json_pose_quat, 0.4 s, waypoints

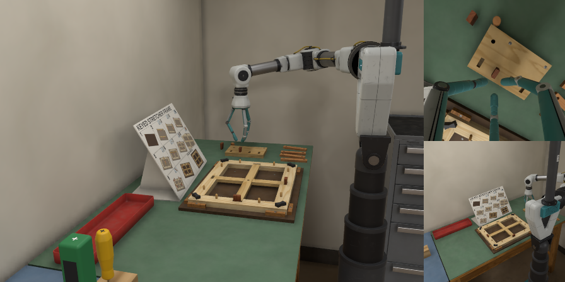R 523 -331 83, 0 1 -100, -100 -4 0, 28, tips 0 -21 200, 17 10 200, -17 10 199. Base. Camera 163 1333 556, 28 -92 -27, -96 -28 -2
{"arm": {"position": [0.523, -0.331, 0.083], "rotation": [0.003, -0.722, 0.692, 0.003], "gripper": 0.028, "thumb": [0.000, -0.021, 0.200], "index": [0.017, 0.010, 0.200], "middle": [-0.017, 0.010, 0.199]}, "base": [0.000, 0.000, 0.000]}

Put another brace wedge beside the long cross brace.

{"arm": {"position": [0.527, -0.346, 0.070], "rotation": [0.002, -0.708, 0.706, -0.001], "thumb": [0.000, -0.020, 0.199], "index": [0.018, 0.011, 0.200], "middle": [-0.018, 0.010, 0.200]}}
